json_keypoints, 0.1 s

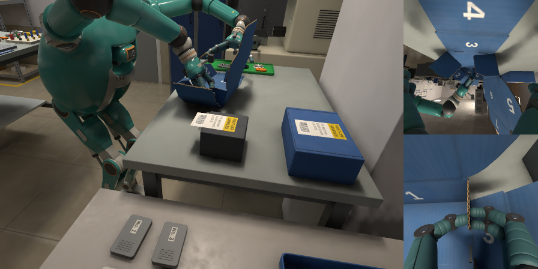R 581 -110 890, 58 -1 -81, -1 -100 0, 0, tips 0 -9 129, 12 6 130, -12 6 130. L 553 183 943, -1 -85 -53, 100 -2 0, 126, tips 0 102 126, 12 -102 129, -12 -100 130. Base. Camera 822 -882 1246, -28 79 -54, 93 35 3
{"right": {"points": [511.4, -108.8, 987.2, 581.5, -99.6, 889.8, 581.2, -119.6, 889.8], "thumb": [0.0, -9.4, 128.6], "index": [11.5, 5.8, 129.8], "middle": [-11.5, 5.6, 129.8]}, "left": {"points": [554.6, 284.2, 1006.6, 626.1, 181.6, 942.6, 480.0, 183.9, 942.5], "thumb": [0.0, 102.2, 125.8], "index": [11.5, -101.9, 128.8], "middle": [-11.5, -99.8, 130.3]}, "base": [0.0, 0.0, 0.000]}

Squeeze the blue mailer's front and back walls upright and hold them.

{"right": {"points": [508.4, -109.7, 981.0, 580.4, -100.2, 884.9, 580.1, -120.2, 884.9], "thumb": [0.0, -1.3, 123.8], "index": [11.5, 0.6, 127.7], "middle": [-11.5, -2.6, 124.0]}, "left": {"points": [550.2, 265.6, 987.4, 620.0, 162.3, 922.7, 474.0, 167.2, 922.2], "thumb": [0.0, 102.1, 125.9], "index": [11.5, -102.3, 128.1], "middle": [-11.5, -101.9, 128.0]}}
